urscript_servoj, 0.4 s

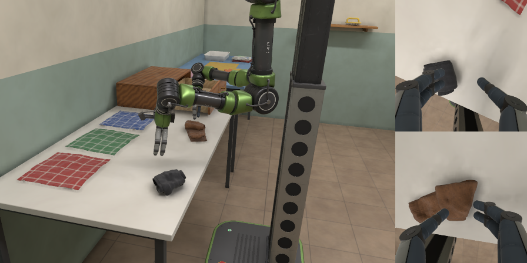R joints 21 -7 98 46 -110 73, 385 -234 74, -1 16 -99, 9 -98 -16, 45, tips 0 -31 146, 12 31 147, -12 31 147. L joints 33 -11 114 42 -101 85, 396 332 137, 13 5 -99, 36 -93 0, 59, tips 0 39 146, 12 -38 147, -12 -38 146. Torso joints 751. Base. Camera 30 1386 642, 19 -91 -37, -98 -22 3
servoj([0.3627, -0.1247, 1.7080, 0.8110, -1.9128, 1.2671]) # right
rq_move(164) # right
set_thumb([0.000, -0.031, 0.146]) # right
set_index([0.012, 0.031, 0.147]) # right
set_middle([-0.012, 0.031, 0.147]) # right
servoj([0.5689, -0.1919, 1.9889, 0.7260, -1.7604, 1.4785]) # left
rq_move(135) # left
set_thumb([0.000, 0.039, 0.146]) # left
set_index([0.012, -0.038, 0.147]) # left
set_middle([-0.012, -0.038, 0.146]) # left
set_torso([0.751])
set_base([0.000, 0.000, 0.0000])

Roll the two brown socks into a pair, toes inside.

servoj([0.4538, -0.0900, 1.5540, 0.8710, -1.8873, 1.1937]) # right
rq_move(162) # right
set_thumb([0.000, -0.032, 0.146]) # right
set_index([0.012, 0.030, 0.146]) # right
set_middle([-0.012, 0.030, 0.147]) # right
